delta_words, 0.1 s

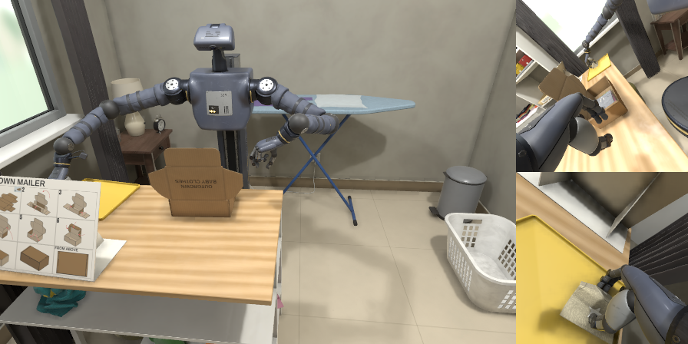R -827 719 1163, 2 99 11, -24 11 -96, 49, tips 15 12 124, 24 76 125, 7 76 125, -10 40 66, -21 39 59. L 0 573 1140, -17 98 1, 98 17 -7, 26, tips 15 -26 124, 23 -67 125, 6 -67 125, -10 -40 66, -21 -39 60. Base. Camera 745, -2 47 88, 100 3 0

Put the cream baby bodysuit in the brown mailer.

R down 3 away 3 tipaway 1 close 9t500505501i500495500m500495500r500500499l501499499 L left 1 tipaway 0 open 1t500499500i500500500m500500500r500500500l500500500 B500500500
